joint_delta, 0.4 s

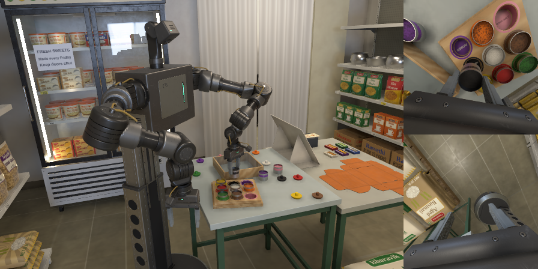R joints 92 57 -119 119 -65 -12 37, 401 -381 176, 0 0 -100, -93 -37 0, 80. L joints 76 29 -118 126 -68 -30 -11, 331 208 107, 0 0 -100, -26 -97 0, 51. Torso joints 925. Camera 913 -1105 786, -48 82 -31, 87 49 -5

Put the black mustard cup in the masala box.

R500501500499501501498500 L483486497476510490490490
